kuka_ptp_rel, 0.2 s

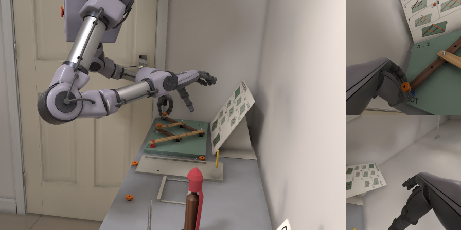R joints -35 30 140 -161 20 168, 351 -149 346, 70 8 -71, 60 48 64, 96, tips 15 -12 123, 26 105 124, 5 106 125, -16 106 122, -40 102 103. L joints -5 31 75 24 -37 14, 422 534 60, -1 -1 -100, -96 -29 1, 28, tips 16 -25 125, 22 -67 125, 5 -67 125, -12 -43 55, -28 -40 50. Torso joints 579. Base. Camera -109 -1347 690, 28 91 -31, 96 -28 6

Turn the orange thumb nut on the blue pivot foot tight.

R: PTP_REL {A1 -0.01, A2 -0.19, A3 -0.07, A4 0.31, A5 -0.04, A6 -0.45}
L: PTP_REL {A1 1.69, A2 -4.30, A3 -1.57, A4 -19.31, A5 -6.47, A6 27.11}
L: GRIP(28.6)
L: SET_ring({ring_x -0.1, ring_y 1.0, ring_z 3.1})
L: SET_little({little_x -0.3, little_y -0.3, little_z 1.5})
